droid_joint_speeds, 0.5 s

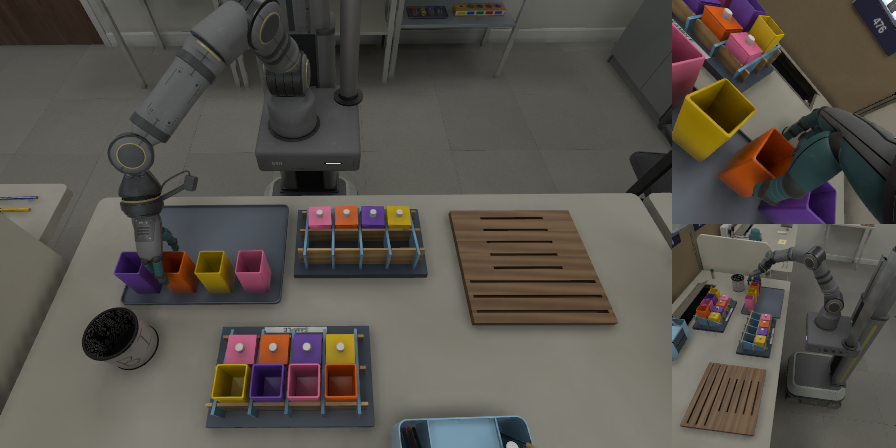R joints 3 30 -33 91 54 41 -63, 549 -196 94, 0 0 -100, 100 0 0, 40, tips 13 3 104, 13 76 105, 6 36 63. Torso joints 401. Base. Camera 856 127 694, -55 -1 -83, 0 100 -1

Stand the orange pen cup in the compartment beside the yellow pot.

[0.01, 0.01, 0.01, 0.01, 0.01, -0.01, -0.02, 0.58, 0.000, 0.010, 0.000, 0.000, -0.012, 0.000, 0.000, 0.000, 0.000, 0.000, 0.000, 0.000, 0.000]
